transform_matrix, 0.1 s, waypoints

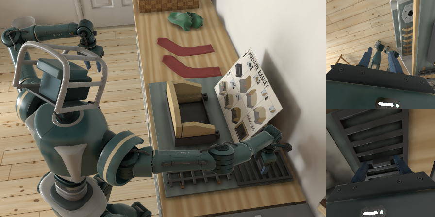R 518 -558 39, 0 -1 -100, -72 -70 1, 73. L 373 259 284, 0 -1 -100, 27 -96 1, 46. Base. Camera -328 -665 1225, 54 40 -74, 59 -81 -1
right matrix: 0.696 -0.718 0.000 0.518 -0.718 -0.696 -0.013 -0.558 0.009 0.009 -1.000 0.039; gripper: 0.073
left matrix: 0.963 0.268 -0.001 0.373 0.268 -0.963 -0.006 0.259 -0.003 0.005 -1.000 0.284; gripper: 0.046
base: 0.000 0.000 0.000

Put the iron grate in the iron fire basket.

right matrix: 0.696 -0.718 -0.011 0.518 -0.718 -0.696 -0.013 -0.558 0.002 0.017 -1.000 0.037
left matrix: 0.962 0.272 0.000 0.372 0.272 -0.962 -0.010 0.260 -0.003 0.010 -1.000 0.284
